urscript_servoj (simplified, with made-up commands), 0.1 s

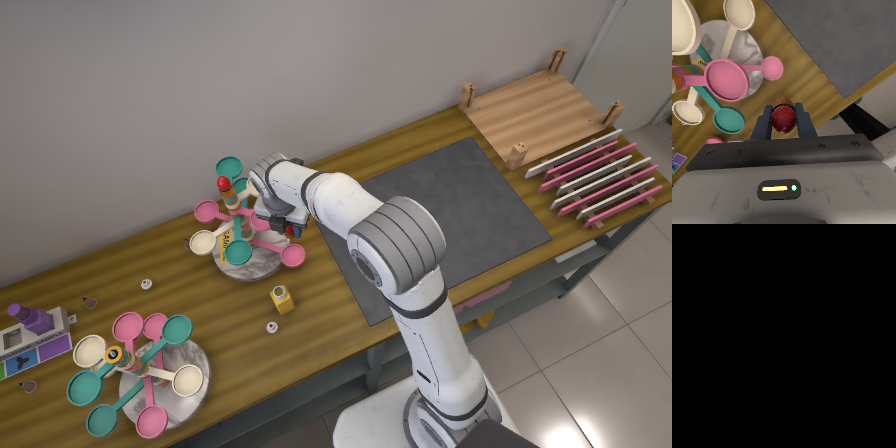R joints -14 23 104 -1 52 -125, 555 124 257, 1 -1 -100, -65 -76 0, 30. Torso joints 611. Base. Camera 33 199 1193, 46 -17 -87, -42 -91 -5
servoj([-0.2506, 0.4017, 1.8210, -0.0171, 0.9115, -2.1790])
rq_move(185)
set_torso([0.611])
set_base([0.000, 0.000, 0.0000])

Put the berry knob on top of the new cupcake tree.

servoj([-0.3523, 0.3827, 1.7837, -0.0033, 0.9675, -2.2595])
rq_move(192)
